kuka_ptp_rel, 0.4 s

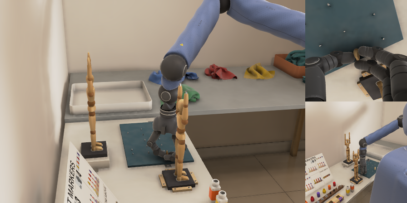R joints 108 23 -122 110 -61 7 1, 702 -64 12, 1 0 -100, -99 12 -1, 1, tips 0 -14 159, 15 13 161, -15 7 158. Torso joints 565. Camera 471 1027 709, 23 -89 -39, -97 -26 2

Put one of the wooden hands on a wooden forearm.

PTP_REL {A1 0.51, A2 0.18, A3 0.28, A4 0.20, A5 -0.34, A6 0.49, A7 0.04}
GRIP(0.0)
